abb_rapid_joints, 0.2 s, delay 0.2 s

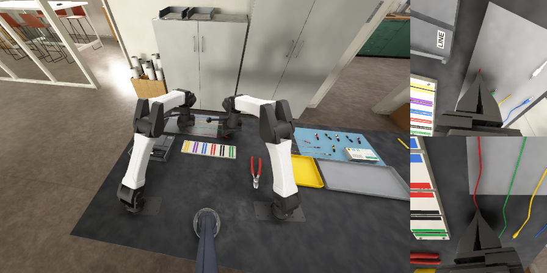R joints 23 41 73 65 90 107, 462 -82 12, 0 0 -100, 99 10 0, 0. L joints 20 48 60 71 90 -68, 500 181 14, 0 0 -100, 100 2 0, 0. Camera -83 3 641, 64 3 -76, 4 -100 0
T_ROB_R: MoveAbsJ [23.1,41.3,73.3,65.3,89.8,107.3], vmax, fine, tool0;
T_ROB_R: g_MoveTo 0.0;
T_ROB_L: MoveAbsJ [20.3,48.5,60.3,71.1,90.0,-68.4], vmax, fine, tool0;
T_ROB_L: g_MoveTo 0.0;

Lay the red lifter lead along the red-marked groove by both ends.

T_ROB_R: MoveAbsJ [23.2,41.4,64.5,73.7,90.2,100.8], vmax, fine, tool0;
T_ROB_L: MoveAbsJ [20.8,40.5,66.4,73.7,89.9,-60.6], vmax, fine, tool0;
